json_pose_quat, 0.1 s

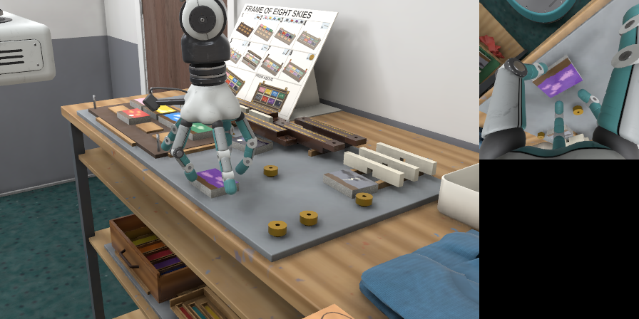R 395 -159 50, 5 0 -100, 100 0 5, 71, tips 0 -44 147, 113 -37 129, 26 36 147, -25 35 147, -107 -34 135. Base. Camera -13 -855 369, 51 78 -36, 83 -55 0
{"arm": {"position": [0.395, -0.159, 0.050], "rotation": [0.019, 0.707, 0.706, 0.019], "gripper": 0.071, "thumb": [0.000, -0.044, 0.147], "index": [0.113, -0.037, 0.129], "middle": [0.026, 0.036, 0.147], "ring": [-0.025, 0.035, 0.147], "little": [-0.107, -0.034, 0.135]}, "base": [0.000, 0.000, 0.000]}

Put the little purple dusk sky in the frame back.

{"arm": {"position": [0.395, -0.159, 0.044], "rotation": [0.019, 0.710, 0.704, 0.018], "thumb": [0.000, -0.043, 0.147], "index": [0.112, -0.037, 0.129], "middle": [0.026, 0.036, 0.146], "little": [-0.110, -0.036, 0.131]}}
